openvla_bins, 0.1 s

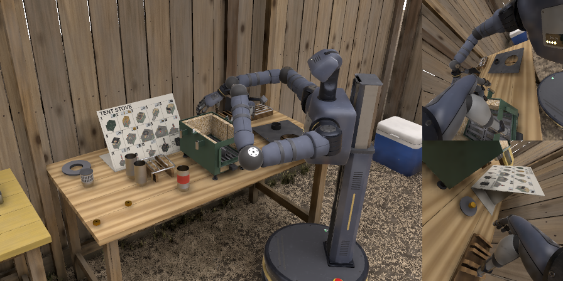R -15 -150 2463, -23 64 73, -86 22 -46, 96, tips 15 -12 123, 21 105 124, 4 104 126, -13 102 123, -29 98 106. L 172 -83 1999, 4 84 54, -35 51 -78, 71, tips 16 12 123, 15 -105 124, 6 -43 75, -10 -40 66, -21 -39 60. Base. Camera 1836, 1 -89 -46

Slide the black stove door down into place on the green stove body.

128 127 128 128 128 128 255 128 131 129 128 125 129 128 124 128 128 124 128 128 117 133 128 128 128 128 128 128 175 128 123 129 128 130 129 128 128 128 128 128 128 128 128 128 128 128 128
